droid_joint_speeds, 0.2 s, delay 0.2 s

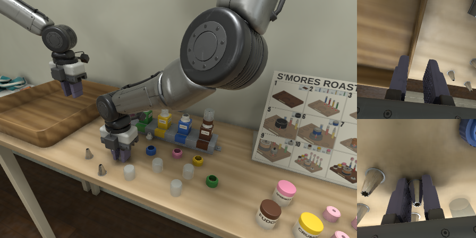R joints -17 -5 -63 64 -20 -63 71, 24 93 17, 0 0 -100, 0 -100 0, 19. L joints -17 62 -57 117 16 -55 66, 110 330 149, 0 0 -100, 0 -100 0, 24. Torso joints 727. Base. Camera -349 -199 422, 82 25 -51, 33 -94 6

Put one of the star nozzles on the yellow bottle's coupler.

[0.04, 0.20, 0.15, 0.72, 0.21, -0.48, -0.31, 0.85, 0.09, -0.44, -0.06, -0.21, -0.14, -0.20, -0.05, 0.71, 0.000, 0.000, 0.000, 0.00]
